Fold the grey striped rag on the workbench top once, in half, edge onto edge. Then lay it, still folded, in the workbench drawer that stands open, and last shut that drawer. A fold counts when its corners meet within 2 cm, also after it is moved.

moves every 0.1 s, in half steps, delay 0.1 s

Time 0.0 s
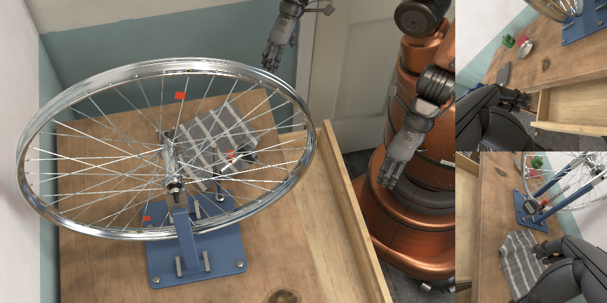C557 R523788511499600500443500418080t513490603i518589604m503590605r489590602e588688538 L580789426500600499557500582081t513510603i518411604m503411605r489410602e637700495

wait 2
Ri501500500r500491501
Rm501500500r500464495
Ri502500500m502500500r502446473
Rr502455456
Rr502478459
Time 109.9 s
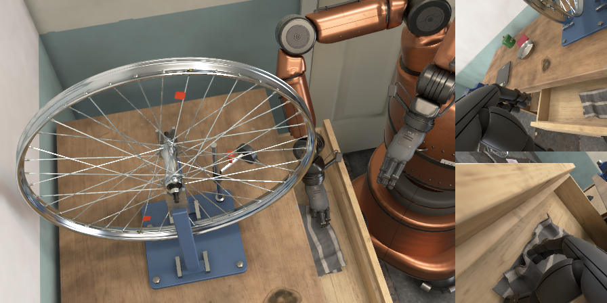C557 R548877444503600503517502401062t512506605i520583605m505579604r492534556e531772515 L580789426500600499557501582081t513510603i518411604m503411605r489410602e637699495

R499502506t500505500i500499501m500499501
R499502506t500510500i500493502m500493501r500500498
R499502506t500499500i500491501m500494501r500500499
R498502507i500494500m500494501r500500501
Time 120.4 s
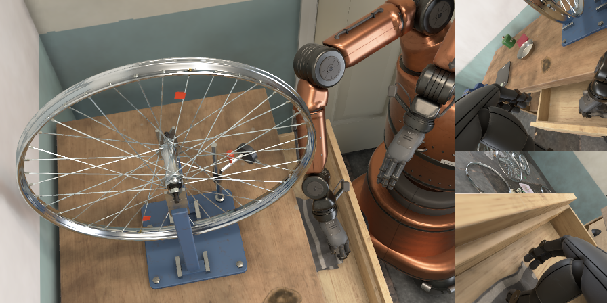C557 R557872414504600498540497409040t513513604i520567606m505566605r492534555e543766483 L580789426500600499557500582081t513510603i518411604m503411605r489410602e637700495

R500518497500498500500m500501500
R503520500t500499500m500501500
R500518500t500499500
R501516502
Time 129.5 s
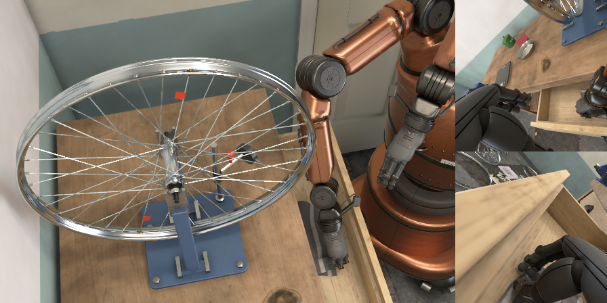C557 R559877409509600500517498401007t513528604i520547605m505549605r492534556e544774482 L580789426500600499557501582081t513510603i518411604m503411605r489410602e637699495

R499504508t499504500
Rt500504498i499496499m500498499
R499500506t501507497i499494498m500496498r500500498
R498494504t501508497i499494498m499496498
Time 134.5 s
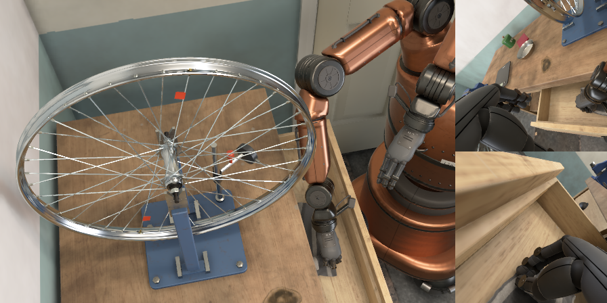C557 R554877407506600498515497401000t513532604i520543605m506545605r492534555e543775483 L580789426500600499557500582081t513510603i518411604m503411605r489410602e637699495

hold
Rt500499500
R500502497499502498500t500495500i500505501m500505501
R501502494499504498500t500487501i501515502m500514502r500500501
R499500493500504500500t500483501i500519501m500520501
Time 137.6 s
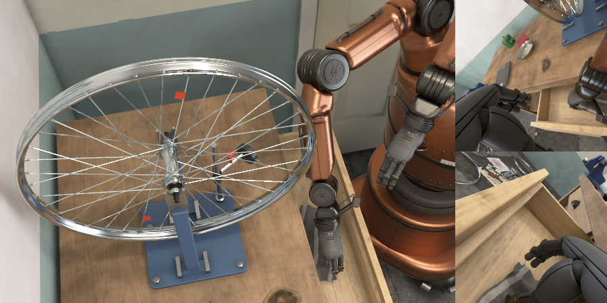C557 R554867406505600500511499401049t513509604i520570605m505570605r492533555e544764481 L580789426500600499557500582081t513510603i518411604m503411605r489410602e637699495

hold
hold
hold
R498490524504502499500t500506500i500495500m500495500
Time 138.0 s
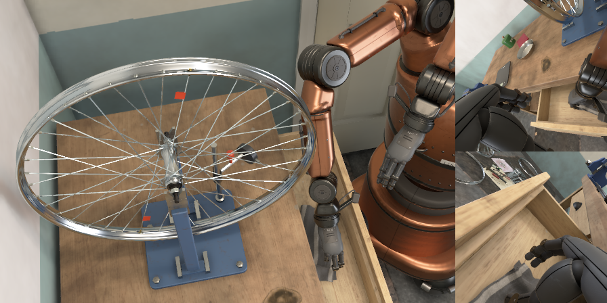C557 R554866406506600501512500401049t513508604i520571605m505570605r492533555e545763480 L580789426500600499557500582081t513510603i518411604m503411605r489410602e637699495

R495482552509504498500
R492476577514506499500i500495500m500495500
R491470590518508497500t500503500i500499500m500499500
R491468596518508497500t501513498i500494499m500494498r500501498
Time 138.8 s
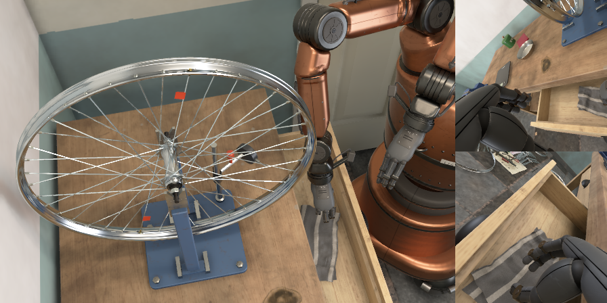C557 R551856438509598519503519402025t514522603i519561605m505560604r492534554e542742491 L580789426500600499557500582081t513510603i518411604m503411605r489410602e637699495

hold
R500500500
hold
hold
hold
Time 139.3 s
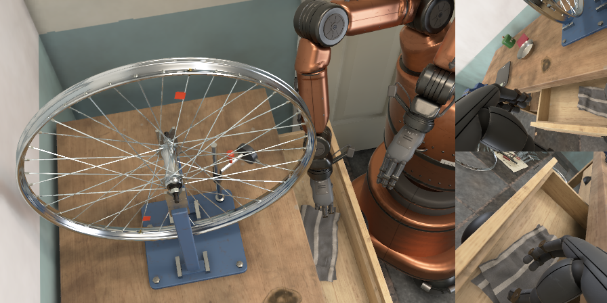C557 R551856440510597521503521402035t512515604i520563605m505563605r492534555e542740492 L580789426500600499557500582081t513510603i518411604m503411605r489410602e637699495

R510518490493502498500t500493500i500507501m500508500
R518538478486504498500e456580547
R522554470479506499500i500506500e447620572
R523558467476508498500
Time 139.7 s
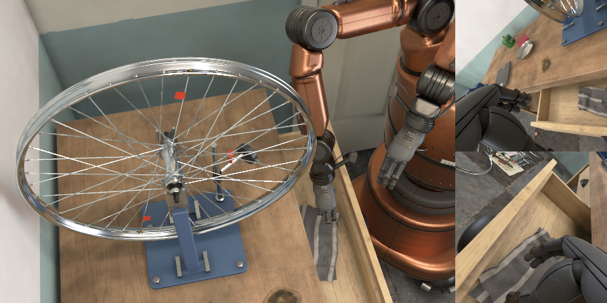C557 R553861436511598514501514401047t512510605i520569606m505570605r492534555e538748497 L580789426500600499557500582081t513510603i518411604m503411605r489410602e637699495

R518550471479508499500
R514540479484506499500
R510534490
R505530496496500501500
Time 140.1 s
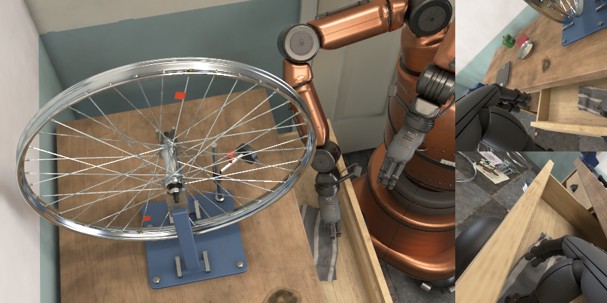C557 R557872431512599500496501400049t512508604i520570605m505571605r492534555e532773508 L580789426500600499557500582081t513510603i518411604m503411605r489410602e637699495

R502528499497500500500
R503524500
R501514502
R501506502
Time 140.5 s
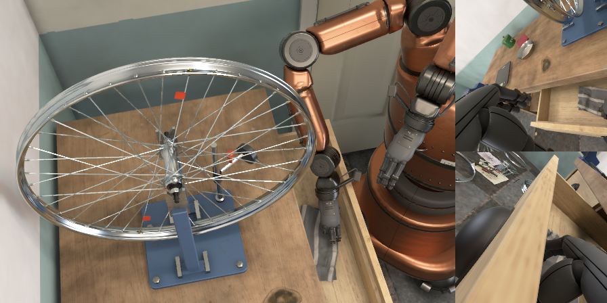C557 R557877430512599498496499400049t512508604i520570605m505570605r492534555e533780509 L580789426500600499557501582081t513510603i518411604m503411605r489410602e637699495

R501506502
hold
hold
Rt501500500m500501501
R501504502
Rm500501502
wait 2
R501504504t500491500i500509500m501513501
R501504507502498499500m501515500
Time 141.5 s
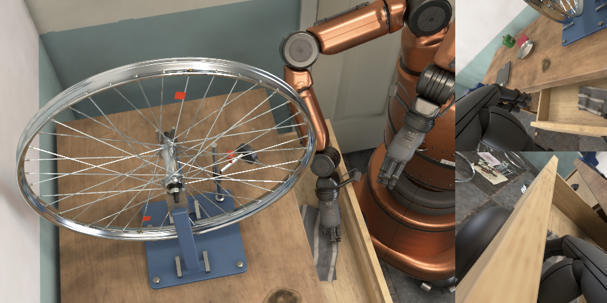C557 R557877430512599498496499400049t513508604i520570605m505569605r492534555e533780509 L580789426500600499557501582081t513510603i518411604m503411605r489410602e637699495

R501504507502496499500m500516500
R501504507503496500500m500512500
R501504507503496500500m499508500
R499504506
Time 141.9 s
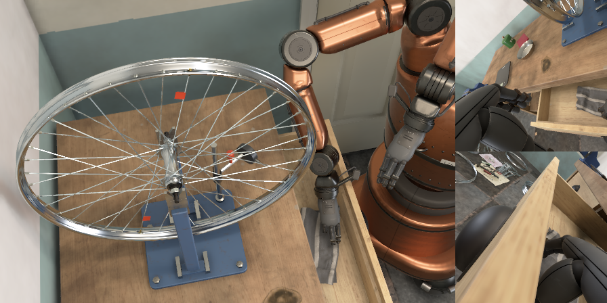C557 R557877431512599498498499400068t513500605i520579605m506582605r492534555e533779510 L580789426500600499557501582081t513510603i518411604m503411605r489410602e637699495

R499504506502498499500m499502500
R499504506502496499500
R499504506t500502500i500498500m499502500
Rt500506501i500496501m500497501r500500499
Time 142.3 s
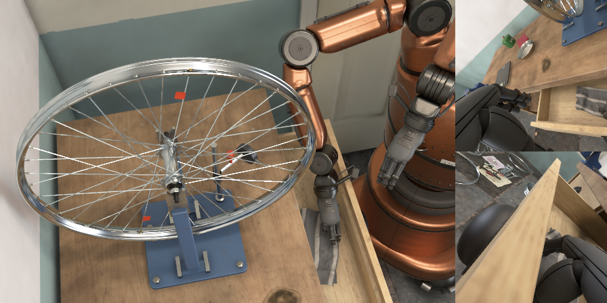C557 R557877432513599498500498400071t513499604i520579605m505587605r492534555e533779510 L580789426500600499557501582081t513510603i518411604m503411605r489410602e637699495

Rt500511501i500494501m500493501r500500497
hold
Rt500506500
Rr500500498
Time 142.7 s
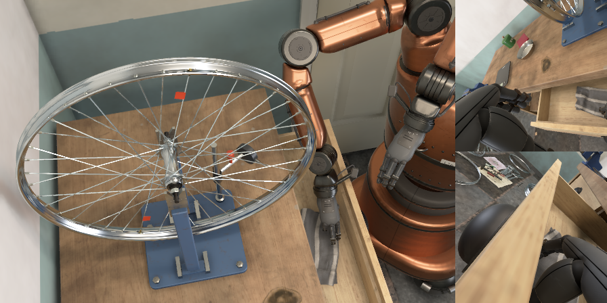C557 R557877432513599499501499400059t513507605i520574606m506584605r492534553e533779510 L580789426500600499557501582081t513510603i518411604m503411605r489410602e637699495

Rt499500499r500500498
Rt499499499i500500499
Rt499498499
R500502503t500498500i500499499r500500501
R501500504t500499500m500495500
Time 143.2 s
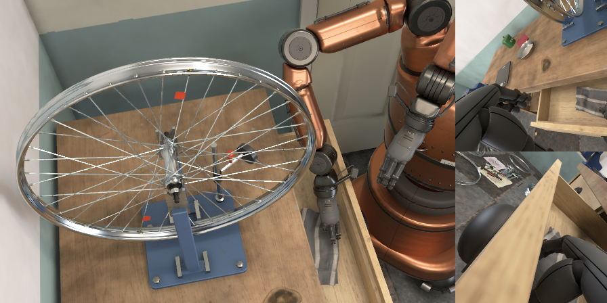C557 R557877432513599499501498400058t513507604i520573605m506583605r492534551e533779510 L580789426500600499557500582081t513510603i518411604m503411605r489410602e637699495

R501486504503500500500r500500502
R500464503r500500502
R492446506507500502500t500493500i500507500r500500504
R485436517515498503500i500508500m500501500
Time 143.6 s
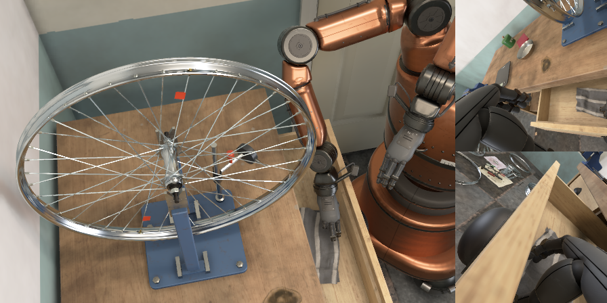C557 R556872433512599500501500400056t513506604i520572605m506579605r492534553e532770509 L580789426500600499557500582081t513510603i518411604m503411605r489410602e637699495

R480438520520496502500
R481448518518496501500
R487466513513498500500
R494484505506500501500
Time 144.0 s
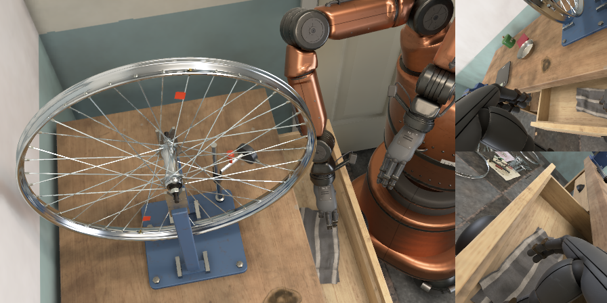C557 R553860437510599513503512401067t513500604i520580605m506580605r492534556e537748499 L580789426500600499557500582081t513510603i518411604m503411605r489410602e637699495

R498496501
hold
hold
R507522489493502501500
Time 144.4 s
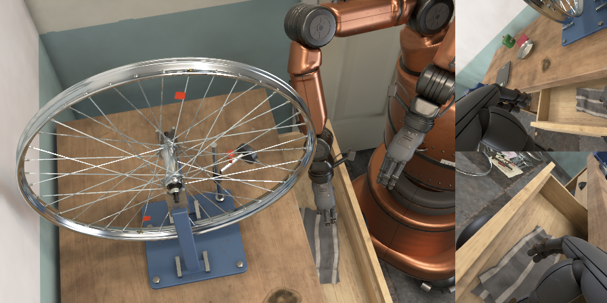C557 R552859437510598514503514401067t513499604i520580605m506580605r492534556e537748498 L580789426500600499557500582081t513510603i518411604m503411605r489410602e637699495

R514544479486506498500e470594543
R513556475483508498500
R512554473482508499500
R511544481487506500500
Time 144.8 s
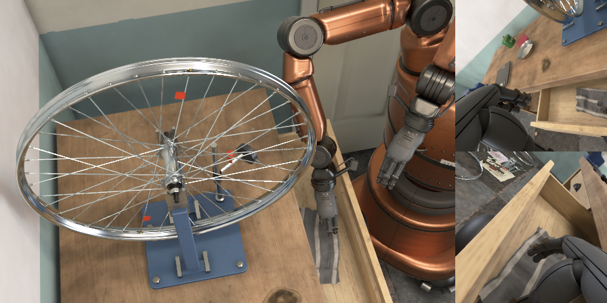C557 R554869433512599504499504400067t513499604i520580605m506580605r492534556e533763505 L580789426500600499557500582081t513510603i518411604m503411605r489410602e637700495

R505534491493504501500
R502528496
R498526501
R490516500
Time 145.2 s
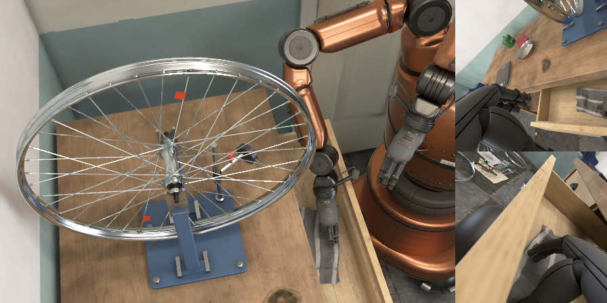C557 R555876430512599499496499400067t513499604i520580605m506580605r492534556e533777509 L580789426500600499557500582081t513510603i518411604m503411605r489410602e637700495

R482506496
R474502495
R472502496
R473502498m498500501
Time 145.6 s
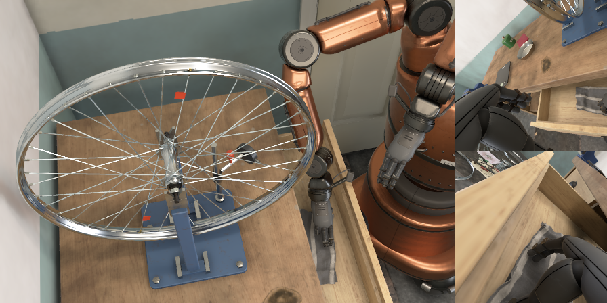C557 R551877430512599498496499400067t513499604i520580605m506580605r492534556e533778508 L580789426500600499557501582081t513510603i518411604m503411605r489410602e637700495

R477500500
R486484505503498500500
R497468515503494500500
R506464534502486503500
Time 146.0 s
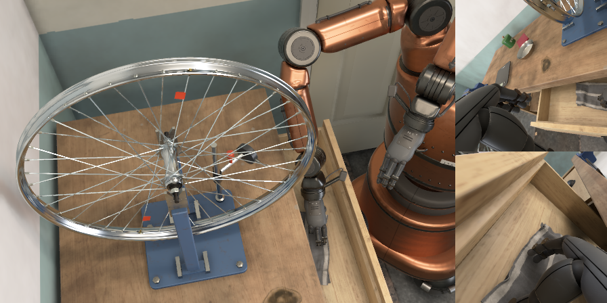C557 R547874431511599499498500400068t513499604i520580605m504580606r492534556e532772507 L580789426500600499557500582081t513510603i518411604m503411605r489410602e637700495

R508470549502478503500m501500499
R510476548501478502500
R508482539501482502500m501500500
R506490524503490500500
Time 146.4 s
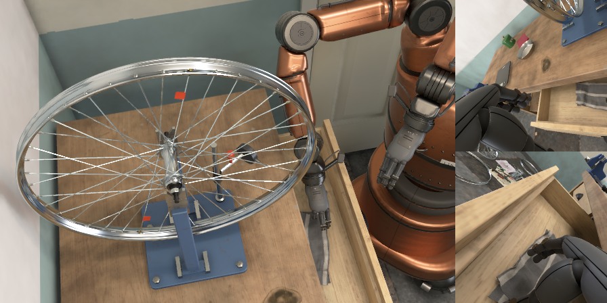C557 R549869441509600502513501401068t513499604i520580605m505580605r492534556e531764512 L580789426500600499557500582081t513510603i518411604m503411605r489410602e637700495

hold
hold
hold
Rt501507500i498493500m498494500
Rt503520500i498485500m498487500
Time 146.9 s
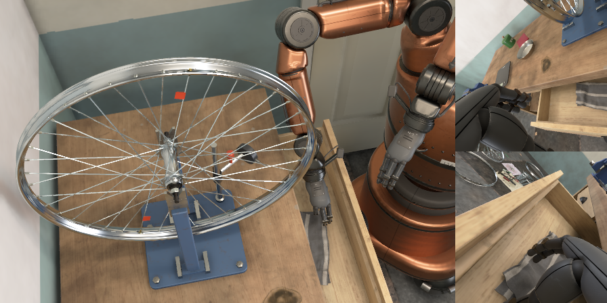C557 R549868442509600503515502401068t513499604i520580605m505580606r492534556e531762511 L580789426500600499557500582081t513510603i518411604m503411605r489410602e637700495

Rt502524501m497491502
Rt502521501i499488500m499485497
Rt502518499i500492500m500486496
Rt501512499i500495500m501486496
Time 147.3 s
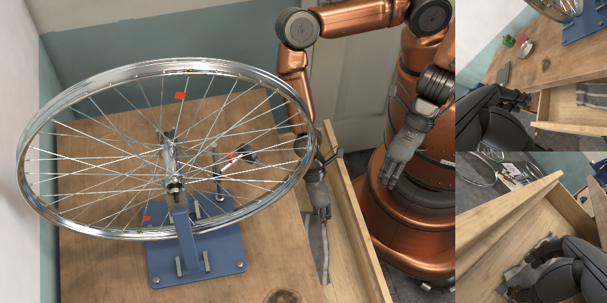C557 R549868442509600503515502401029t515523606i518564605m503565605r492534556e531762511 L580789426500600499557500582081t513510603i518411604m503411605r489410602e637700495

Rm501487495
Rm501487494
Rm500488493
Rm500488492
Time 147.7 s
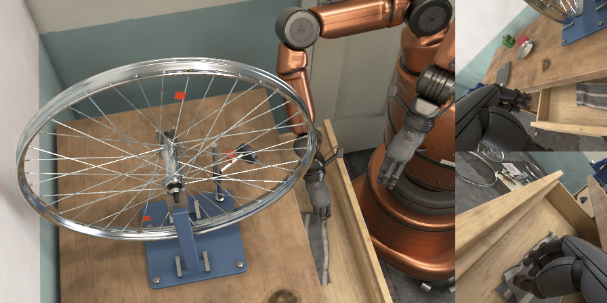C557 R549868441509600503515502401010t516532605i518560605m504550600r492534556e531762511 L580789426500600499557500582081t513510603i518411604m503411605r489410602e637700495

Rm500489492
Rm501490491
R501502502500498500500m501491490
R501510504500492500500m500492490
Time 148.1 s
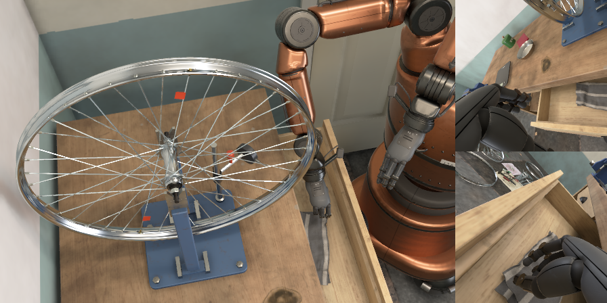C557 R549868441509600503515502401003t516533605i518560605m504536590r492534556e531762511 L580789426500600499557500582081t513510603i518411604m503411605r489410602e637700495

R501518504503486500500m500493490
R502524506503484500500m500494489
R502526506502486499500m500496491
R501522504502492499500m500498492
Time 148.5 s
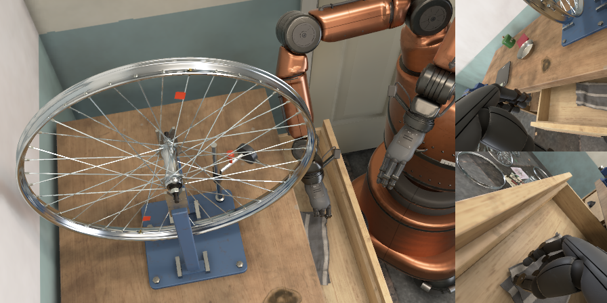C557 R550872442508600505523503403000t516532605i518560605m504527578r492534556e532764508 L580789426500600499557500582081t513510603i518411604m503411605r489410602e637700495

R500518500m500500494
R500510500m500501495
Rm500501495
Rm500501495
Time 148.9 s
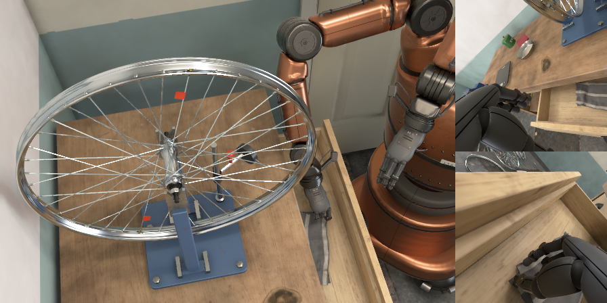C557 R550876443509599506527504404000t516532605i518560605m504526569r492534556e532767506 L580789426500600499557500582081t513510603i518411604m503411605r489410602e637700495

Rm500502496
R500500500m500502496
R502506499m500502496
R502510499m500502497
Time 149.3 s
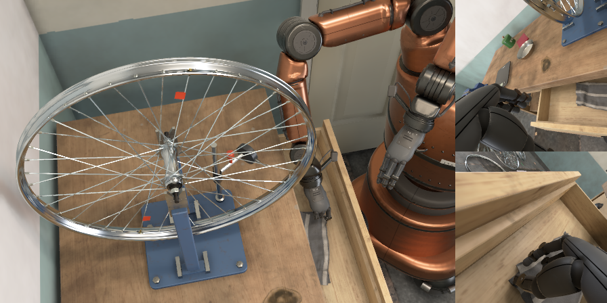C557 R550876443509599506527504404000t516532605i518560605m504528564r492534556e532767506 L580789426500600499557500582081t513510603i518411604m503411605r489410602e637700495

R500508500
R500506500
hold
hold
